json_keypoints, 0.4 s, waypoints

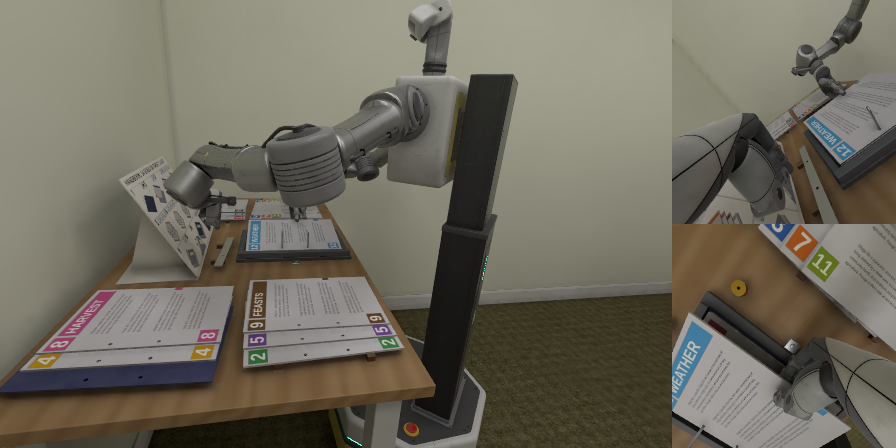R 452 95 810, -62 67 -42, 28 -32 -91, 4, tips 18 45 133, 22 66 135, 8 64 135, -11 46 60. L 479 430 872, 23 -29 -93, -58 72 -37, 0, tips 22 -47 87, 19 -51 134, 6 -47 80, -11 -43 72. Base. Camera -233 1020 1180, 47 -83 -31, -86 -51 6
{"right": {"points": [525.6, 15.5, 861.0, 448.3, 99.1, 821.3, 455.0, 91.6, 799.6], "thumb": [17.8, 44.9, 132.6], "index": [22.4, 65.6, 134.7], "middle": [7.7, 64.4, 135.2], "ring": [-10.8, 46.4, 60.0]}, "left": {"points": [451.2, 465.1, 983.7, 473.4, 437.5, 868.6, 485.0, 423.0, 876.1], "thumb": [22.5, -47.4, 86.7], "index": [18.6, -51.4, 134.4], "middle": [6.5, -47.0, 80.2], "ring": [-10.5, -43.1, 71.5]}, "base": [0.0, 0.0, 0.000]}

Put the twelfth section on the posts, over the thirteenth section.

{"right": {"points": [520.5, 21.4, 877.9, 445.8, 100.9, 822.9, 464.1, 80.4, 787.0], "thumb": [15.5, 31.6, 133.9], "index": [25.4, 72.9, 135.6], "middle": [6.8, 73.4, 134.6], "ring": [-10.8, 44.4, 69.1]}, "left": {"points": [451.1, 465.2, 983.8, 473.3, 437.6, 868.7, 484.9, 423.1, 876.1], "thumb": [22.1, -47.5, 86.2], "index": [18.5, -51.3, 134.5], "middle": [6.5, -46.4, 80.8]}}
